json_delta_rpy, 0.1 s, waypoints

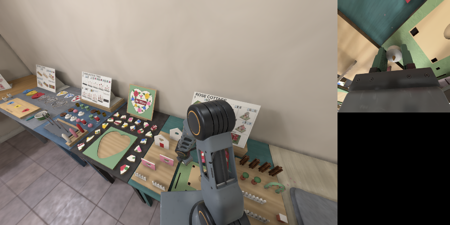R 368 42 48, 11 -18 -98, -86 -52 -1, 36. Base. Camera 24 163 766, 75 -3 -66, -4 -100 0

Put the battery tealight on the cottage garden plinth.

{"arm": {"position": {"x": 0.1, "y": -0.6, "z": -0.1}, "grip": 0.29}, "base": {"forward": -91.3, "left": 9.5, "turn_left": -12.4}}
